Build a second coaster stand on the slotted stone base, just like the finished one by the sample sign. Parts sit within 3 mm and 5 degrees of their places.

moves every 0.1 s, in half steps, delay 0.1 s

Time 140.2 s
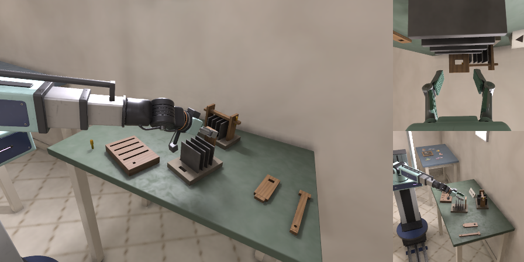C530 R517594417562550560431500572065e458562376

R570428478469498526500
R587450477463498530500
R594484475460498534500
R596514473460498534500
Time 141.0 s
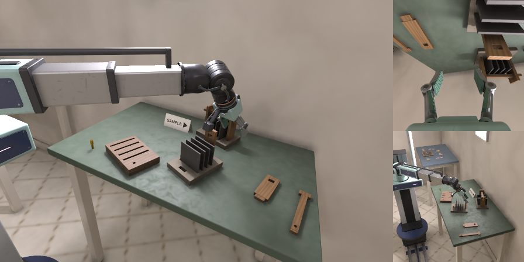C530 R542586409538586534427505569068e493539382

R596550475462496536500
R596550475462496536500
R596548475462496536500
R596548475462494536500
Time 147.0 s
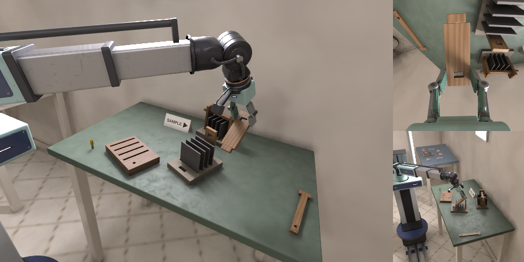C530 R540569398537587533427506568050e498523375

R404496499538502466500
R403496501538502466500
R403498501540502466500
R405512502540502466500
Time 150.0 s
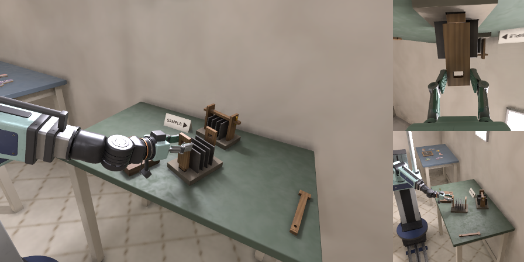C530 R496597398570524568430500572050e433576356

R500514500
R500516500
R500516500
R500514500
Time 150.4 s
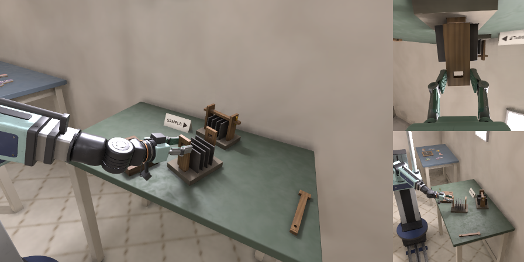C530 R496600398570524568430500572050e433578356

R500510500
R500508500
hold
hold
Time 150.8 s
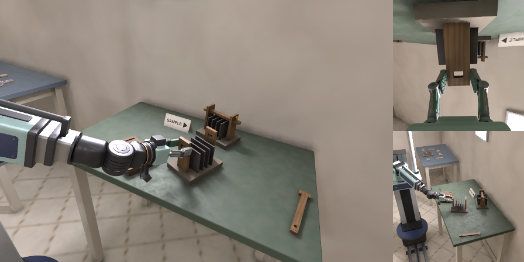C530 R496601398570524568430500572050e433579356

hold
R499500502500502500514
hold
hold
hold
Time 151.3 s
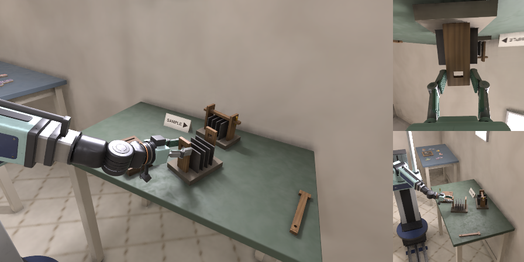C530 R496601398570524567431500572059e433579356

hold
hold
R491488489
R483476480
R484458470
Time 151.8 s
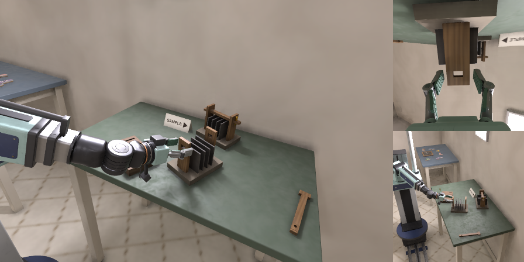C530 R496601398570524567431500572064e433579356

R497446468497500503500
R516426476487498508500
R533412487478498516491
R560414496468498523500
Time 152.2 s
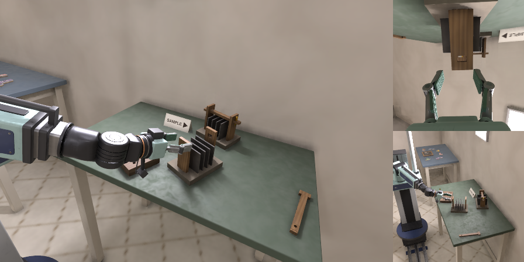C530 R496592393569528567430501572064e431572353

R584432501464500529500
R604468501459500529500
R610500503459500531500
R613522501459500531500
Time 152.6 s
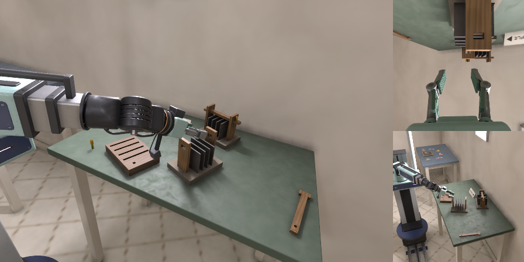C530 R508582394562550560429504570055e445554355

R612532503459500531500
R612536503459498531500
R612538503459498531500
R610538503460496534500
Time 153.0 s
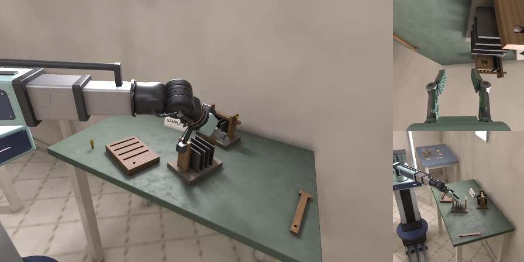C530 R523586394553570548428507569055e469547363

R610536503460496534500
R610536505460496534500
R610536505460496534500
R610536505462494534500
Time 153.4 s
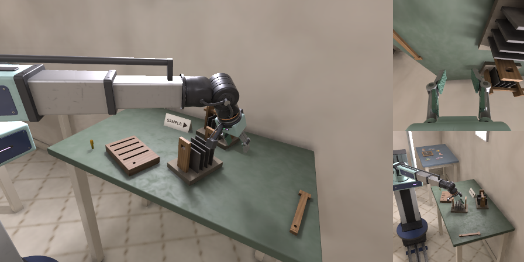C530 R543593395536588530424509565055e495543372

R610536505462494534500
R610536505462494536500
R611538505462494536500
R611540505463494537500
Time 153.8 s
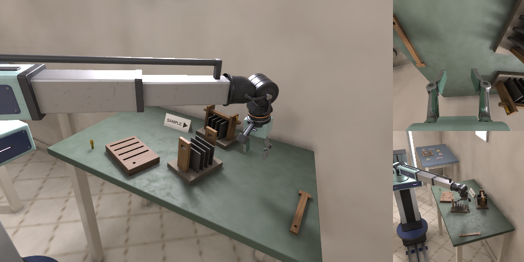C530 R560599396517598511421507561055e522543382

R610542505463494537500
R604552503466494536500
R594560502469494532500
R570562499476496524500
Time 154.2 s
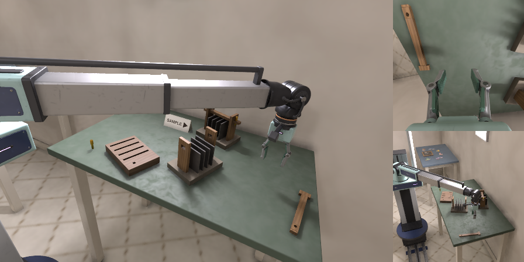C530 R577606397498600492418503557055e551548394

R545556497485498516500
R520540496491498508500
R507526498
R503514499
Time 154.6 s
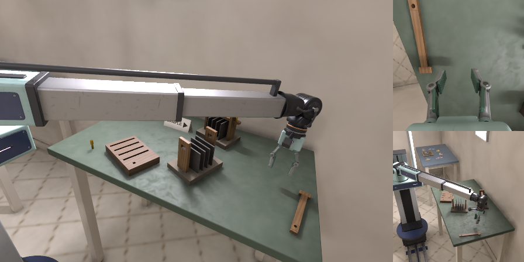C530 R585614396489598483417500555055e567557400

hold
hold
hold
B501500500
B509500500
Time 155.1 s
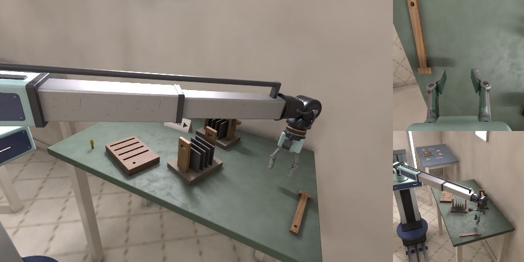C530 R585615396489598483417500555055e567558400

R500500500 B525500500
B540500500
B549500500
B549500500
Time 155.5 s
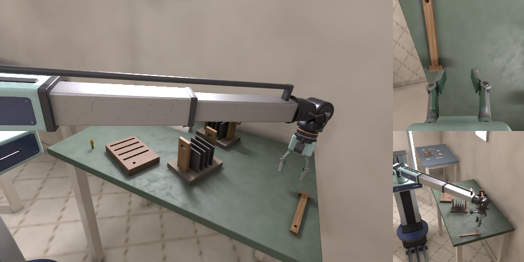C530 R595615392489598483417500555055e575558396

B541500500
B525500499
hold
hold
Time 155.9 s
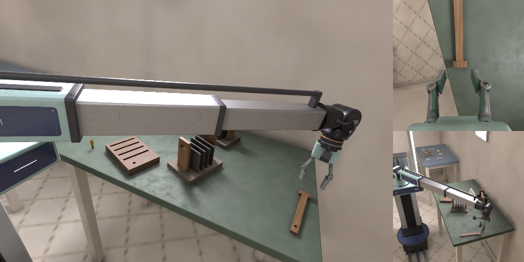C530 R609616385489598483417500555055e591558389

hold
hold
hold
hold
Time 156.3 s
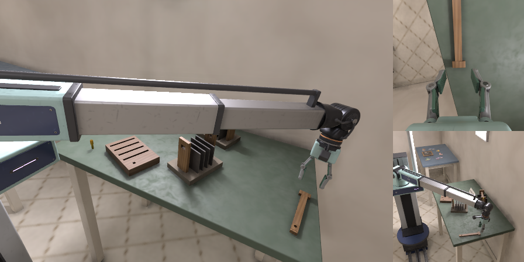C530 R608615386489598483417500555055e590558389

hold
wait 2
R498516499
R497532497
R495542496
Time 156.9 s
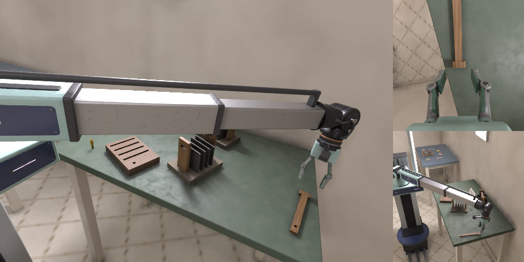C530 R608615386489598483417500555055e590559389

R497542495
R497544495
R497546495
R497540495
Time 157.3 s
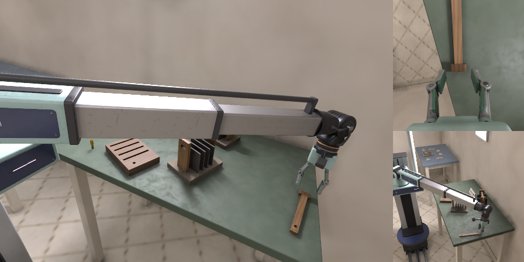C530 R608622385489598483417500555055e590564388

R499528497
hold
R498508499
hold
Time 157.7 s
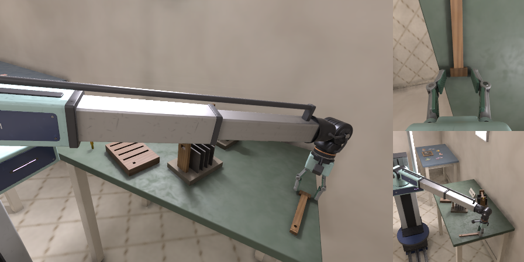C530 R607627384489598483417500555055e590569388

R498502499499500502460
R500500500500500500460
R500500500500500500460
R500500500500500500460
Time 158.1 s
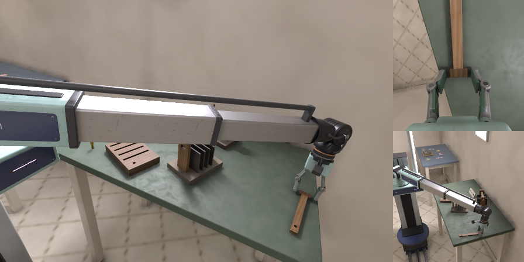C530 R607628384489598483417500555055e590570388

R500500500500500500463
hold
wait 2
R500484500
R500468500
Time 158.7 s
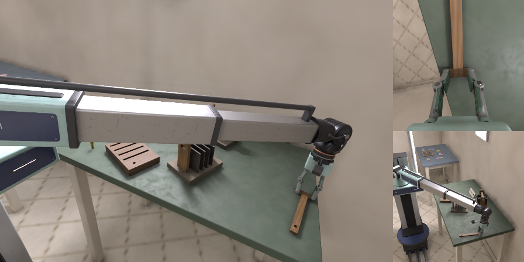C530 R607628384489598483417500555037e590570388

R500442500
R500422500
R500404500
R500392500
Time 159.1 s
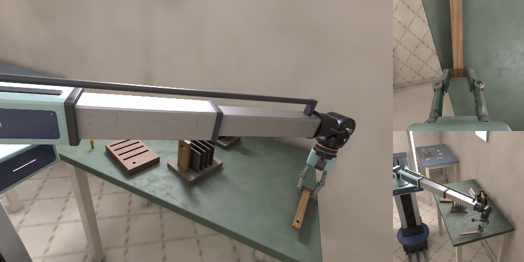C530 R607621384489598483417500555037e589563388

R500382500
R500374500
R500378500
R500388500
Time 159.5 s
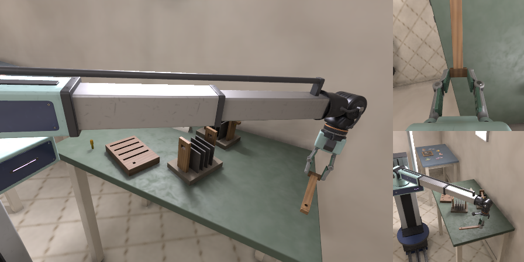C530 R607603384489598483417500555037e589547388

R500416500
R500446500
R500472500
hold
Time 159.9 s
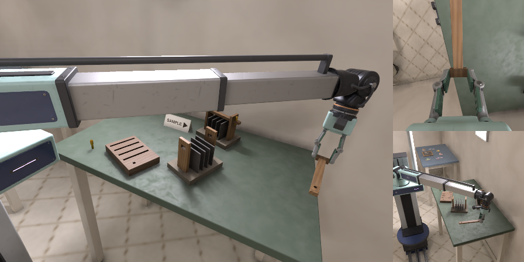C530 R607589384489598483417500555037e589534388

R500496500
hold
hold
B497500500
